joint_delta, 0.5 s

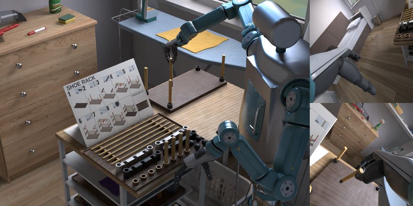R joints 47 108 -63 113 55 -59 88, 330 -618 231, 0 0 -100, 47 -88 0, 7, tips 16 36 124, 24 61 125, 7 56 125. L joints 22 28 3 128 28 -106 15, 443 311 234, 0 0 -100, -100 0 0, 96, tips 15 12 123, 21 -106 124, 4 -106 125. Torso joints 389. Base. Camera 811 1601 1362, -15 -84 -52, -98 17 0

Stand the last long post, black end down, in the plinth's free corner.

R489588391349602649435493t501508497i499495498m500497499 L500500499500499500500500 B500500500
